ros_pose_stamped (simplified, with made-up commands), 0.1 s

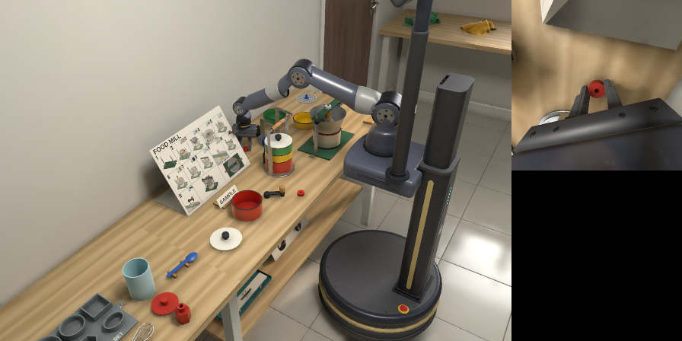R 676 137 16, 0 0 -100, 89 46 0, 30. Base. Camera -469 1530 1182, 50 -64 -59, -81 -58 -5
pose: {position: {x: 0.6759, y: 0.1373, z: 0.0161}, orientation: {x: 0.522, y: 0.853, z: -0.001, w: 0.000}}
gripper: {position: 0.0297}
base: {forward: 0.0000, left: 0.0000, turn_left: 0.000}

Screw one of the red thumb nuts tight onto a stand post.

pose: {position: {x: 0.6766, y: 0.1373, z: 0.0160}, orientation: {x: 0.521, y: 0.853, z: -0.002, w: 0.000}}
gripper: {position: 0.0000}
